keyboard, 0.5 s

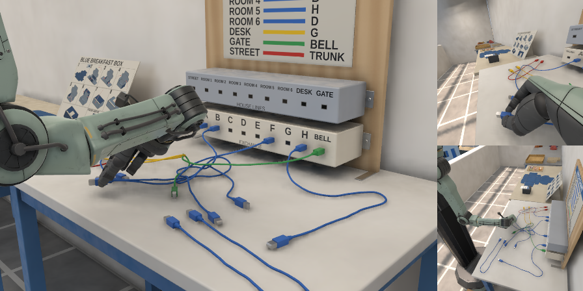R -246 327 920, -64 76 -10, -14 1 99, 0, tips 21 42 149, 22 68 150, 8 54 77, -13 50 69. Base. Camera 366, 0 27 96, 100 2 0

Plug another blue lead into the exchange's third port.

> d10 r69 w22 k9 e12 j3 x1 thumb 0 -1 0 index 0 1 0 ring 0 2 -1
